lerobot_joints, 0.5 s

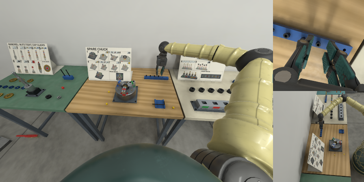R joints 113 57 63 92 -79 -82 50, 789 -424 935, 0 -1 -100, -32 -95 1, 32. Torso joints 576. Base. Head -15 45. Camera 129 -22 1427, 68 -18 -71, -26 -97 0
{"j1.pos": 112.5, "j2.pos": 57.0, "j3.pos": 63.0, "j4.pos": 92.2, "j5.pos": -78.8, "j6.pos": -82.0, "j7.pos": 50.3, "grip.pos": 28, "t1.pos": 575.8, "forward.pos": 0.0, "left.pos": 0.0, "turn_left.pos": 0.0, "pan.pos": -15.0, "tilt.pos": 45.0}

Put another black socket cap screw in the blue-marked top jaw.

{"j1.pos": 111.5, "j2.pos": 56.9, "j3.pos": 62.0, "j4.pos": 92.5, "j5.pos": -79.3, "j6.pos": -80.0, "j7.pos": 50.5, "grip.pos": 18, "t1.pos": 575.8, "forward.pos": 0.1, "left.pos": 0.0, "turn_left.pos": 0.0, "pan.pos": -14.9, "tilt.pos": 44.9}
